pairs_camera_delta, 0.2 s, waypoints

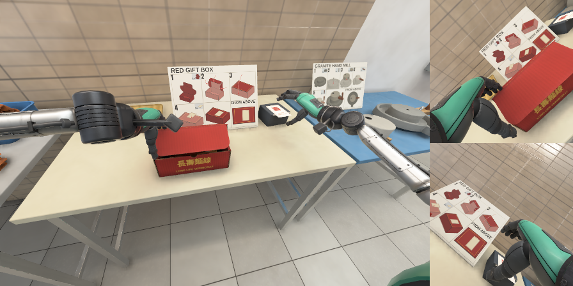R 278 -128 618, -36 11 93, -32 -95 -1, 89, tips 15 -5 124, 21 99 125, 4 99 125, -12 99 122, -28 99 105. L -162 -11 447, -4 57 82, -1 82 -57, 89, tips 15 5 124, 21 -98 126, 4 -99 125, -13 -99 121, -28 -99 105. Base. Head -12 32. Camera 468, 3 -75 -66

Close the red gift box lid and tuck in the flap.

R: position x=+46 y=-13 z=+29 rotation rx=+0.0 ry=+1.0 rz=+0.8 thumb thumb_x=+0 thumb_y=+0 thumb_z=+0 index index_x=+0 index_y=+0 index_z=+0 middle middle_x=+0 middle_y=+0 middle_z=+0 ring ring_x=+0 ring_y=+0 ring_z=+0 little little_x=+0 little_y=-1 little_z=+0 | L: position x=+0 y=+1 z=+0 rotation rx=-0.2 ry=-0.2 rz=-0.1 grip=-1 thumb thumb_x=+1 thumb_y=-1 thumb_z=+0 index index_x=+0 index_y=+3 index_z=+1 middle middle_x=+0 middle_y=+0 middle_z=+0 ring ring_x=+0 ring_y=+0 ring_z=+0 little little_x=+0 little_y=+0 little_z=+0 | base forward=+0 left=+0 turn_left=+0.0 | head pan=+0.2 tilt=+0.0
